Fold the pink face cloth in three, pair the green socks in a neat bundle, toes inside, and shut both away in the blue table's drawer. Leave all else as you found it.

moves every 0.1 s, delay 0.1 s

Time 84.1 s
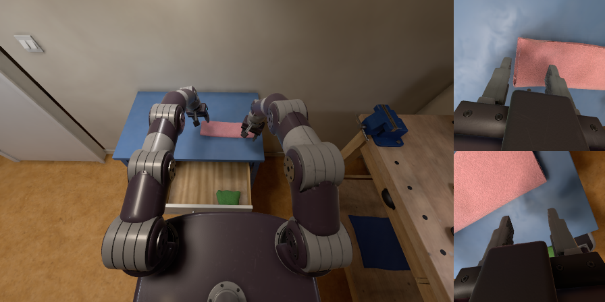C558 R527694396490599513594514468052e539595334 L466693416513596524599488494051e456604341 E500558

R515497536506481497500
R506498513
R501498501
hold
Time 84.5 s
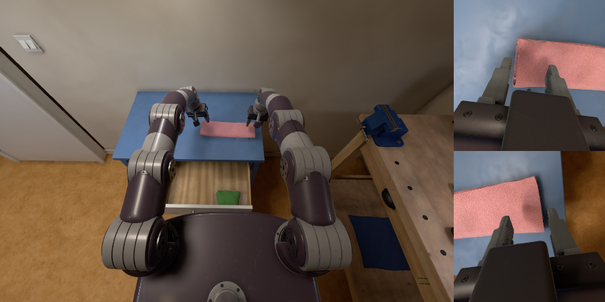C558 R532693412489598517599512496052e542608339 L466693415513596523599488494051e455604340 E500558

R500499499501500500500
hold
R500507499 L500507497
R500520499501500500500 L500520494499500500500
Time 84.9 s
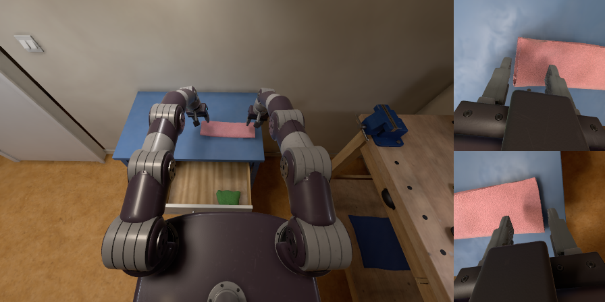C558 R533693413489598518599512496052e542608339 L466693416513596523599488494051e455604341 E500558

R499529499502500500500 L500530493
R499529500 L501530494
R500523499 L501523496500500500500
R500515498 L500514497
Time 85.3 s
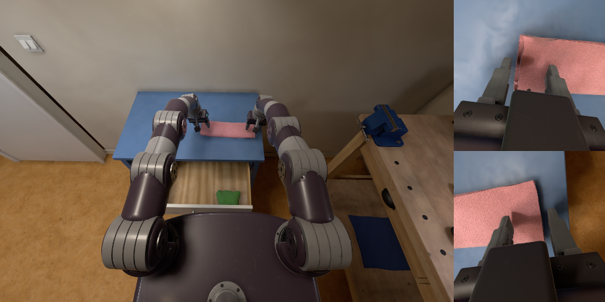C558 R532703413489598519599512496052e542617339 L467704414513597522599488494051e456613341 E500558

R500507498 L500506498
L500502498
hold
hold
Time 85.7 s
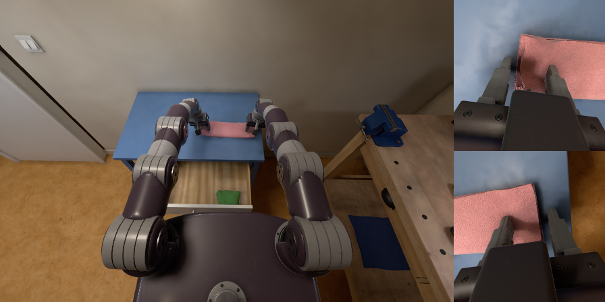C558 R532707414489597520599512497052e542621340 L467708414513597522599488494051e456618341 E500558

hold
R497504498500500500483 L504500499500500501484
R493503498501500500466 L508500499500500501467
R489502498 L510499499501500500500
